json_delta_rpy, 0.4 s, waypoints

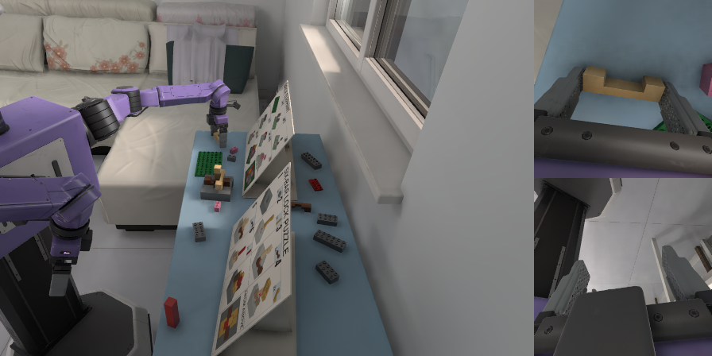R 265 -82 154, -25 -24 -94, 70 -71 0, 94. L 133 760 16, 0 0 -100, 80 -60 0, 94. Base. Camera 853 -363 822, -32 73 -60, 90 44 7

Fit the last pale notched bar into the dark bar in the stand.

{"right": {"position": {"x": 0.1, "y": -0.2, "z": 0.0}, "rotation": {"roll": 0.3, "pitch": -0.2, "yaw": 0.5}}, "left": {"position": {"x": -0.1, "y": -0.1, "z": -0.2}, "grip": 0.57}}
